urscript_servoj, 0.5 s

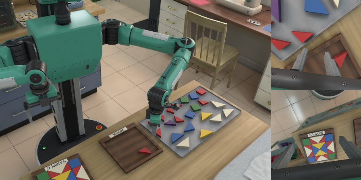R joints 105 57 -87 126 -74 98 -109, 443 -234 1041, 0 0 -100, 0 100 0, 110. L joints 86 45 -95 103 85 -83 -69, 579 220 854, 0 0 -100, 80 -60 0, 41. Torso joints 574. Base. Camera 1350 -375 1853, -67 41 -62, 50 86 4
servoj([1.8263, 0.9865, -1.5100, 2.1964, -1.2950, 1.7068, -1.9082]) # right
rq_move(0) # right
servoj([1.5021, 0.7935, -1.6605, 1.8021, 1.4831, -1.4449, -1.1956]) # left
rq_move(160) # left
set_torso([0.574])
set_base([0.000, 0.000, 0.0000])

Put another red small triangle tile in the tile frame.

servoj([1.8372, 0.9830, -1.5033, 2.1888, -1.2817, 1.7174, -1.9093]) # right
servoj([1.5215, 1.1274, -1.6818, 1.9908, 1.4847, -1.4317, -1.3077]) # left
set_torso([0.568])
set_base([0.000, 0.000, -0.0002])
